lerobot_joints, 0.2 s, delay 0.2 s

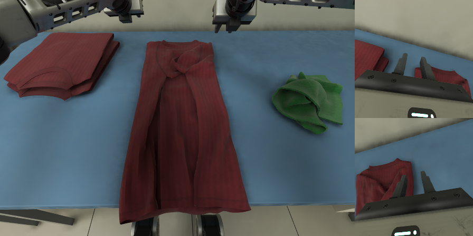R joints 105 23 -113 66 -103 50 53, 698 -159 911, 67 0 -74, 0 -100 0, 36. L joints 92 20 -95 53 52 -44 -125, 764 164 933, 84 0 -54, 3 -100 5, 35. Torso joints 289. Base. Head 0 52. Camera 115 0 1155, 62 0 -79, 0 -100 0
{"right_j1.pos": 104.9, "right_j2.pos": 23.0, "right_j3.pos": -113.2, "right_j4.pos": 65.9, "right_j5.pos": -103.0, "right_j6.pos": 50.2, "right_j7.pos": 53.2, "right_grip.pos": 33, "left_j1.pos": 92.3, "left_j2.pos": 19.7, "left_j3.pos": -94.6, "left_j4.pos": 52.9, "left_j5.pos": 52.1, "left_j6.pos": -43.8, "left_j7.pos": -124.5, "left_grip.pos": 31, "t1.pos": 289.4, "forward.pos": 0.0, "left.pos": 0.0, "turn_left.pos": 0.0, "pan.pos": 0.1, "tilt.pos": 51.9}

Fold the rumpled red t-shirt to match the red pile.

{"right_j1.pos": 104.9, "right_j2.pos": 23.0, "right_j3.pos": -113.2, "right_j4.pos": 66.0, "right_j5.pos": -103.1, "right_j6.pos": 50.1, "right_j7.pos": 53.2, "right_grip.pos": 33, "left_j1.pos": 91.8, "left_j2.pos": 19.4, "left_j3.pos": -94.0, "left_j4.pos": 52.3, "left_j5.pos": 61.3, "left_j6.pos": -49.9, "left_j7.pos": -134.6, "left_grip.pos": 31, "t1.pos": 289.4, "forward.pos": -0.2, "left.pos": 0.0, "turn_left.pos": 0.0, "pan.pos": 0.1, "tilt.pos": 51.9}
